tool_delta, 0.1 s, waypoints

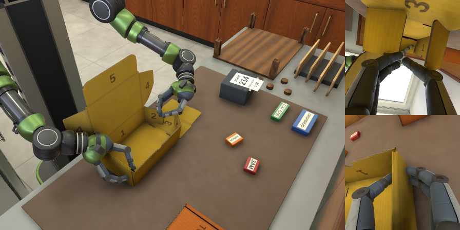R -135 680 475, 72 63 -29, -56 29 -78, 20, tips 0 -21 143, 12 14 144, -12 18 144. L -32 640 692, -59 26 -76, 80 16 -57, 0, tips 0 8 144, 12 -8 145, -12 -11 147. Base. Camera 733, 0 68 73, 100 0 0

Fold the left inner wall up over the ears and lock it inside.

R496501506493497493484t500519492i500493498m500487496 L509498507502499498506t500504501i500497502m500500500 B500501500
